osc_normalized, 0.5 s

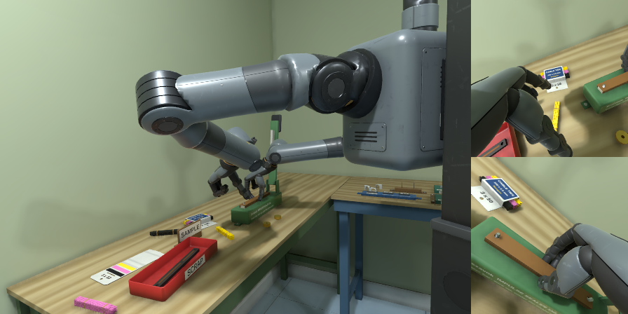R 697 99 68, 0 0 -100, 79 61 0, 20, tips 16 25 124, 25 62 124, 6 62 124, -14 43 57. L 516 267 140, 16 -34 -93, -80 -60 8, 70, tips 17 13 122, 29 -104 124, 6 -44 75, -13 -40 66. Camera -396 584 392, 93 -35 -13, -36 -93 -5

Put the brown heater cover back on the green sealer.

[-0.001, -0.004, -0.030, 0.000, 0.000, 0.000, 0.53, -0.005, -0.082, 0.015, 0.006, 0.047, 0.012, 0.000, 0.030, 0.008, 0.000, 0.000, 0.000, 0.000, 0.000, 0.000, 0.000, 0.000, 0.000, -0.06, 0.001, -0.078, 0.012, -0.009, 0.105, 0.004, 0.000, 0.000, 0.000, 0.000, 0.000, 0.000]
